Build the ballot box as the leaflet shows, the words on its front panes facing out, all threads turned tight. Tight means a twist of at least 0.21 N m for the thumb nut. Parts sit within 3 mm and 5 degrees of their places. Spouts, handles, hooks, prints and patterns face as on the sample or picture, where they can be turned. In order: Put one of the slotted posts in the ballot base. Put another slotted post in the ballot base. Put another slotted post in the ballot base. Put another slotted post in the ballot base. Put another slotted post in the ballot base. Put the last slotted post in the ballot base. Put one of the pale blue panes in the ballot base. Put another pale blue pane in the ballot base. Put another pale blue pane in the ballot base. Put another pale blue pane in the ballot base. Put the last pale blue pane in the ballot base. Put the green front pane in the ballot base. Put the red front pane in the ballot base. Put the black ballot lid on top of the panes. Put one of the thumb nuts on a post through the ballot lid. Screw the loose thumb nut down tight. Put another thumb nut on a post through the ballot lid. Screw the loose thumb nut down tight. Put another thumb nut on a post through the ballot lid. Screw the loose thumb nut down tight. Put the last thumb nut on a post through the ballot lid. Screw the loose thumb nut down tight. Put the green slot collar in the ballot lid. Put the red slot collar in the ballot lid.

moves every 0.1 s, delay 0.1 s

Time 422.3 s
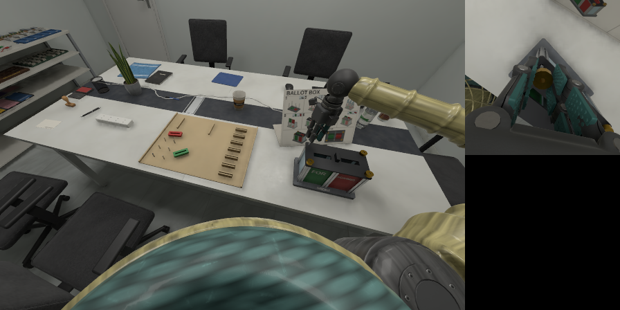C551 R589629380500600501598500522024e674574295 E485551

R499511500
R500508499500499500500
R499505499
hold
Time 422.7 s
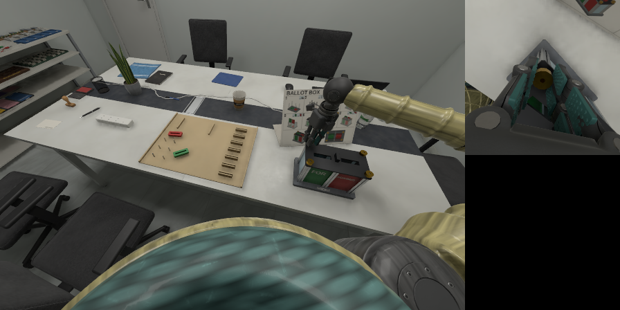C551 R589633379500600501597500523024e674574295 E485551

R499500500
hold
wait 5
R499501499
R499502499
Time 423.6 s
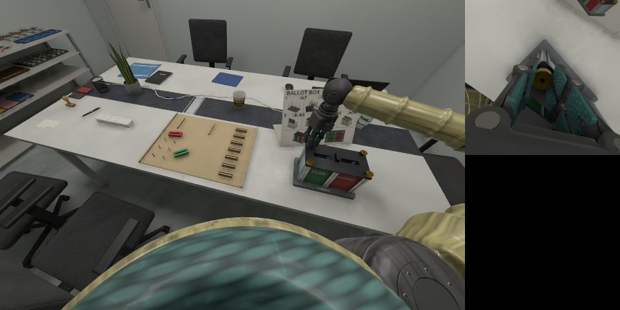C551 R589634380500600501597500523024e674574295 E485551

R499503500
R499503500500502500500
R499502499500513500500
R498501499500525500500
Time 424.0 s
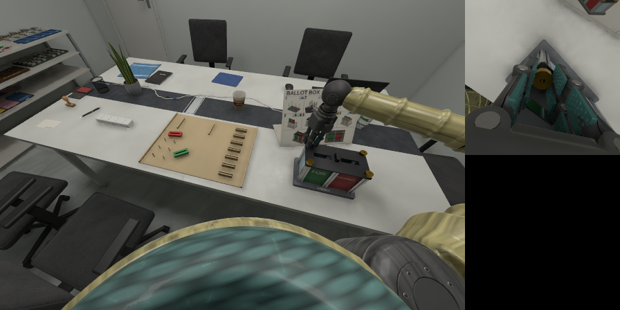C551 R589635380500600501599500515024e674574295 E485551

R498501499500537500500
R499501499500546501500
R499501499500551500500
R499501499500552500500
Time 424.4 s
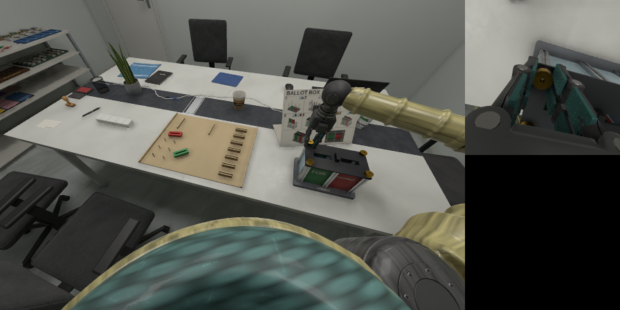C551 R589635380500600501588501452024e674574295 E485551

R499501500500551501500
R499501499500551500500
R499501499500552500500
R499501499500551501500
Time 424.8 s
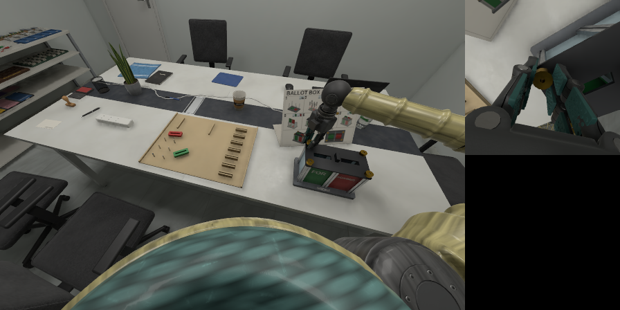C551 R588635380500600501529501404024e674574295 E485551

R499501499500551501500
R499501499500551500500
R499501499500550500500
R499501499500551501500
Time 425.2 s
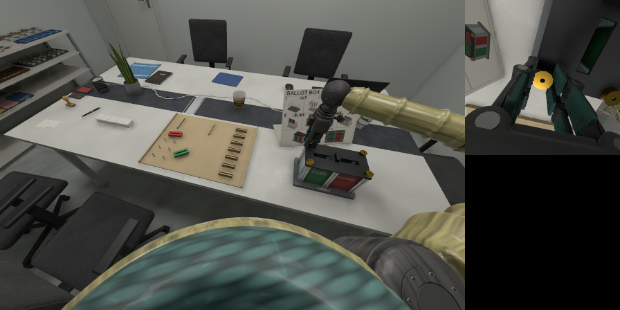C551 R588635380500600502455501411024e674574296 E485551

R499501498500552501500
R499501498500551500500
R499501498499551500500
R499501498499552501500
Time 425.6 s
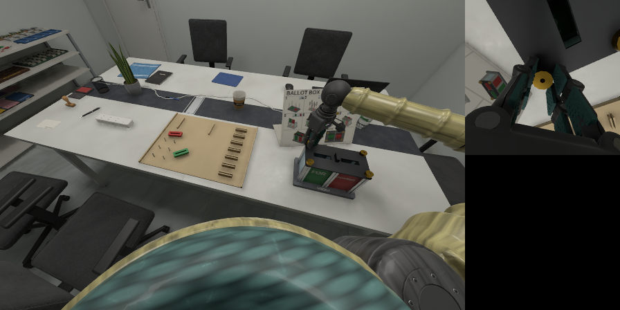C551 R588635380500600502405501468024e674574295 E485551

R499501498500550500500
R499501498499551501500
R499501498499551501500
R499501498500552501500
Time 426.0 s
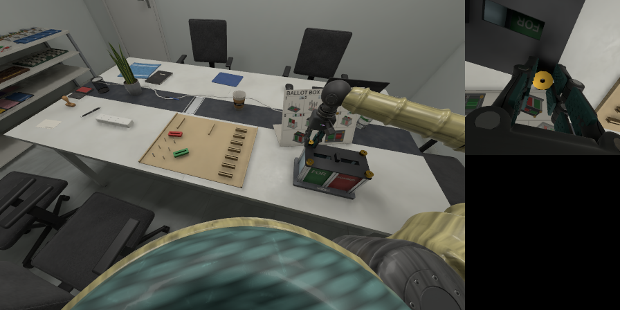C551 R589635380500600501410500543024e674574296 E485551

R498501498500551501500
R498501498499551501500
R498501498499551501500
R498501498500551501500
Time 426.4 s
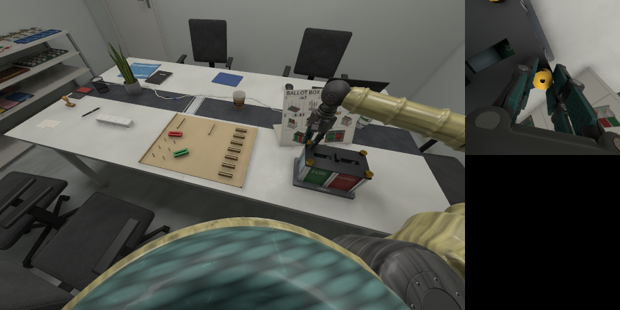C551 R589635380500600501465499594024e674573296 E485551

R498501498500550501500
R498501498500544501500
R498501499500535501500
R498501499500521501500
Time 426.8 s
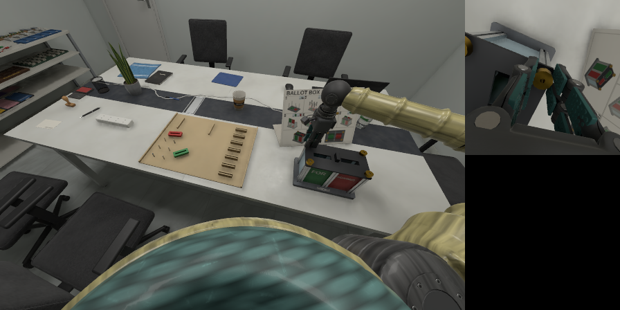C551 R589635380500600501529499596024e674573296 E485551

hold
hold
R499499500500500500500
hold
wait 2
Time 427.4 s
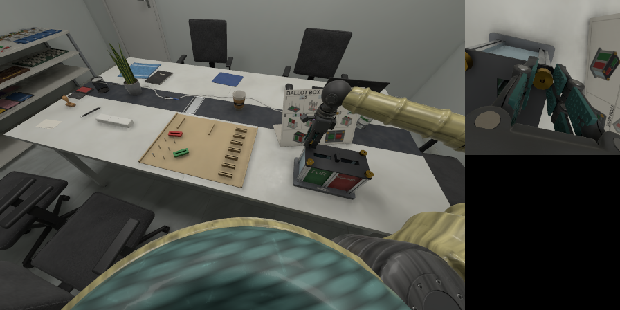C551 R589635380500600501535499594024e674573296 E485551

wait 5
R499500499500501500514
R498501499500500500500
R498500499500488501500
R499500499500474500500
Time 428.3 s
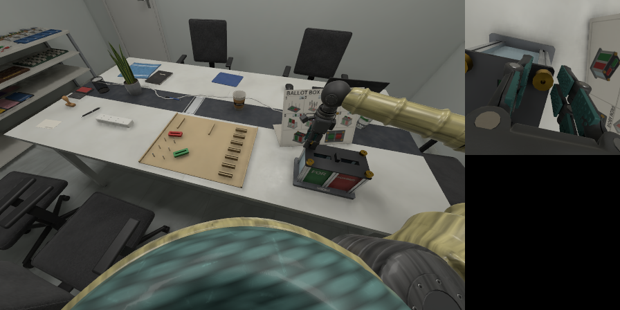C551 R588636380500600501529499596038e674573295 E485551

R500500500500461500500
R499499500500453500500
R499499500500449500500
R500499500500448500500
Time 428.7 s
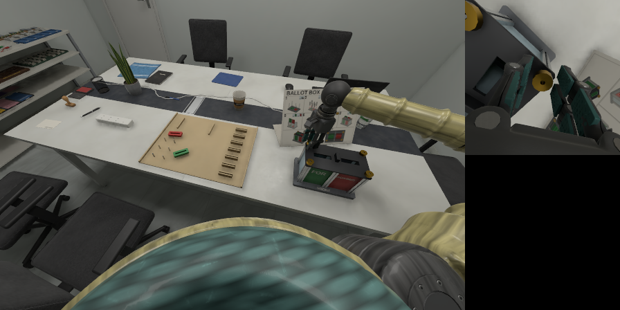C551 R588636380500600501464499593038e674573296 E485551

R500499500500448500500
R499499499501449499500
R499499499501448499500
R499499500500448500500
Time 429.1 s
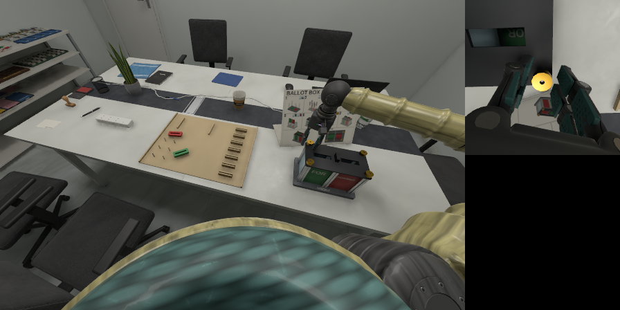C551 R588635379500600501408500540038e674573295 E485551

R500500500500448500500
R500500500500449499500
R499499499500449499500
R499499499500450500500
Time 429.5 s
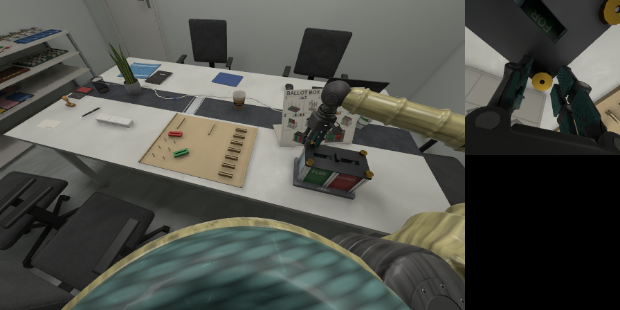C551 R588635380500600501407501464038e674573296 E485551

R499499500500451500500
R500499500500451500500
R499499500500450500500
R499499500500451499500
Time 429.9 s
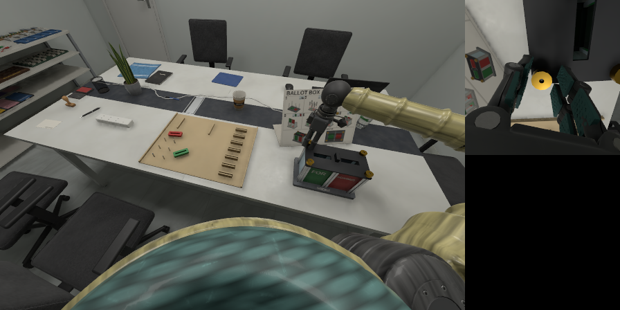C551 R588635380500600501457501410038e674573295 E485551

R499499500501451499500
R500500499500450500500
R500500499500451500500
R499499500500451500500
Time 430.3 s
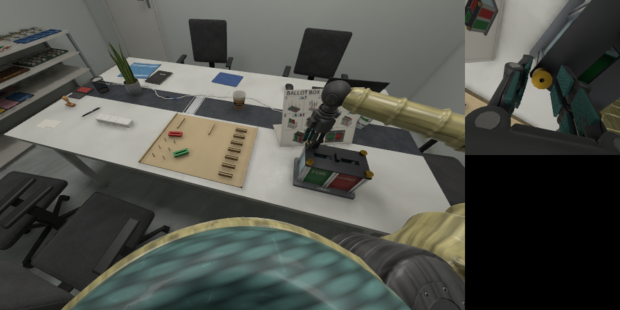C551 R588635380500600501530501405038e674573295 E485551

R499499500500451500500
R499499500500451500500
R500499499501451500500
R500499499501450500500
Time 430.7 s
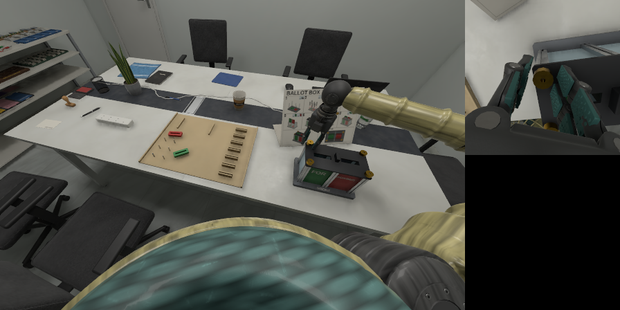C551 R588635380499600502587501451038e674573295 E485551

R499500500500451499500
R499500500500451499500
R499499500500454500500
R500499499500462500500
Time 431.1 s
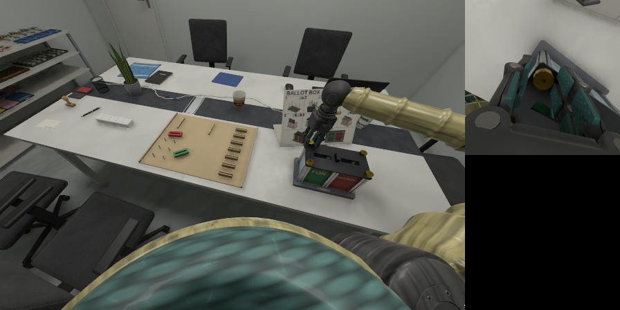C551 R588635379499600501598500521038e674573295 E485551

R500499500500472500462
R499499500500486500500
hold
R499500499500502500500
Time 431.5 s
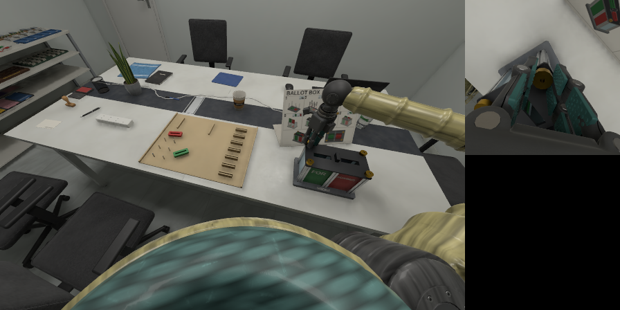C551 R588635380499600501589500546025e674573295 E485551

R499500499500506500500
R499500499500514500500
R499500499500524500500
R499500499500538500500
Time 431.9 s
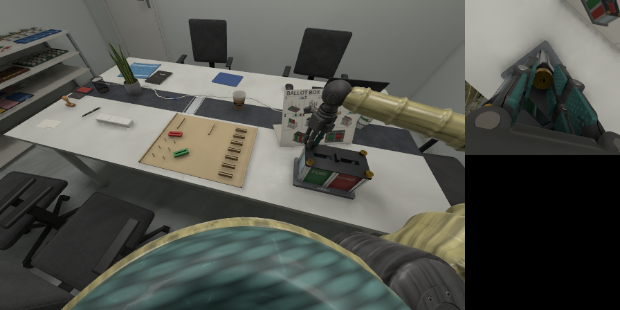C551 R588635380499600501597500526025e674573295 E485551

R499500499500548500500
R499500499500551500500
R499500499500551500500
R499500499500551500500
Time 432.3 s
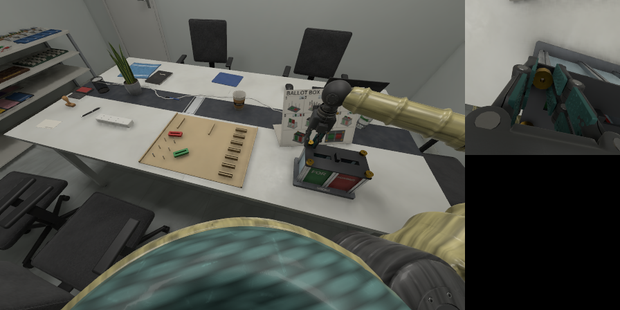C551 R588635380500600502588501453025e674573295 E485551

R499500499500551501500
R499500499500551501500
R499500499500552500500
R499500499500552500500
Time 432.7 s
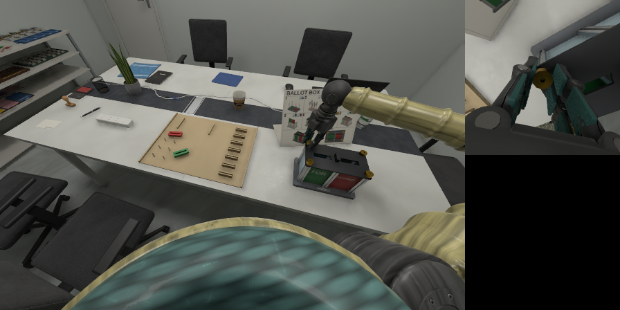C551 R588635380500600502530501405025e674573295 E485551

R499500499500552501500
R499500499500551501500
R499500499500551500500
R499500499500551500500
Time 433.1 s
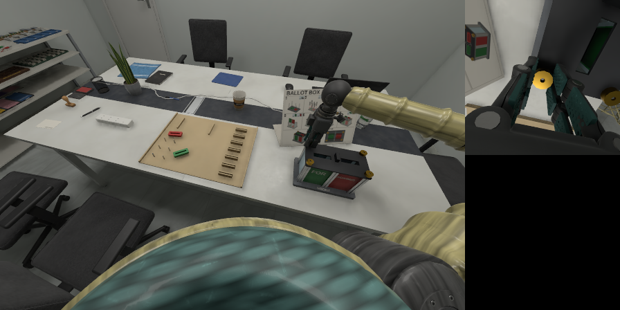C551 R588635380500600502454502411025e674572296 E485551

R499500499500551501500
R499500499500551500500
R499500498500551500500e501503500
R499500498500551501500
